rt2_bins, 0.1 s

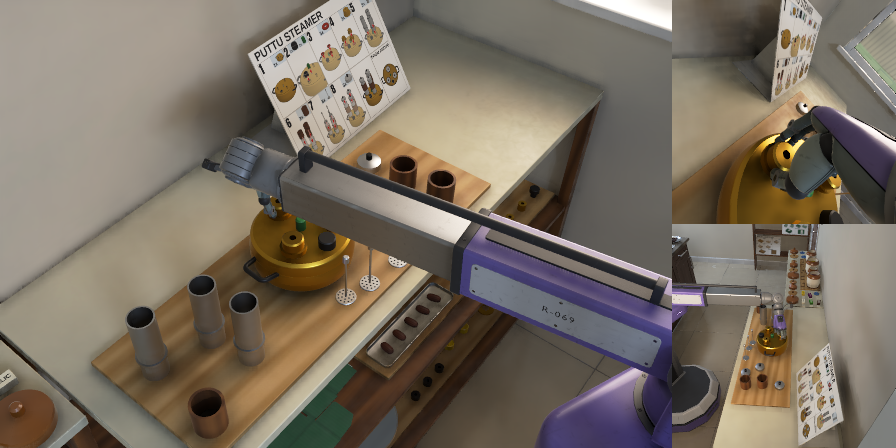R 803 281 123, 1 -1 -100, 57 -82 1, 33, tips 11 22 121, 26 68 123, 7 72 123, -8 28 65, -17 31 57. Base. Camera -201 689 1148, 62 -33 -71, -48 -88 -1

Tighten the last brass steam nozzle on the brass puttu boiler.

0 128 128 130 128 128 128 166 128 125 128 128 130 128 128 129 128 128 128 130 128 128 128 128 128 128
